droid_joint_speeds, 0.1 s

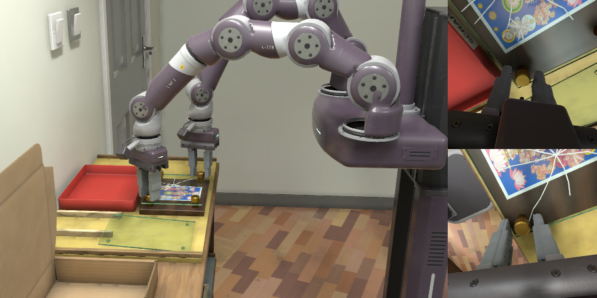R joints -16 34 42 78 0 27 119, 448 -79 60, -1 0 -100, 97 -24 -1, 31. L joints -12 60 16 60 0 45 -120, 563 84 60, -1 0 -100, -75 67 1, 31. Torso joints 750. Base. Camera 338 1366 613, 3 -95 -32, -100 -4 1

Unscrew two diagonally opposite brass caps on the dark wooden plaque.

[0.00, -0.06, 0.04, 0.06, -0.03, -0.11, 0.10, 1.00, 0.01, 0.00, -0.01, -0.01, 0.00, 0.02, -0.08, 1.00, 0.000, 0.000, 0.000, 0.00]
